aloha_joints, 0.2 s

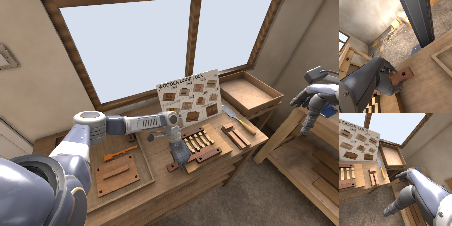R joints 50 85 -56 99 63 -97 37, 530 -240 409, 0 0 -100, 100 0 0, 96, tips 15 -12 123, 21 106 124, 4 106 125, -13 107 122, -28 104 102. L joints 31 65 -102 63 110 -74 -107, 430 101 48, 1 -1 -100, 67 74 0, 18, tips 15 -23 124, 15 -70 125, 6 -44 74, -10 -40 66, -22 -39 59. Torso joints 686. Base. Head 20 45. Camera 111 27 729, 66 24 -71, 34 -94 0
[0.539, 1.128, -1.788, 1.100, 1.922, -1.298, -1.865, 0.19, 0.015, -0.023, 0.124, 0.015, -0.070, 0.125, 0.006, -0.044, 0.074, -0.010, -0.040, 0.066, -0.022, -0.039, 0.059, 0.871, 1.475, -0.972, 1.723, 1.100, -1.686, 0.649, 1.00, 0.015, -0.012, 0.123, 0.021, 0.106, 0.124, 0.004, 0.106, 0.125, -0.013, 0.107, 0.122, -0.028, 0.104, 0.102, 0.686, 0.000, 0.000, 0.000, 0.342, 0.788]

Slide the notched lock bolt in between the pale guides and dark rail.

[0.539, 1.128, -1.788, 1.099, 1.922, -1.298, -1.865, 0.02, 0.015, -0.026, 0.124, 0.015, -0.066, 0.125, 0.006, -0.044, 0.074, -0.010, -0.040, 0.066, -0.021, -0.039, 0.060, 0.871, 1.475, -0.972, 1.722, 1.100, -1.686, 0.649, 1.00, 0.015, -0.012, 0.123, 0.021, 0.106, 0.124, 0.004, 0.106, 0.125, -0.013, 0.107, 0.122, -0.028, 0.104, 0.102, 0.686, 0.000, 0.000, 0.000, 0.342, 0.788]
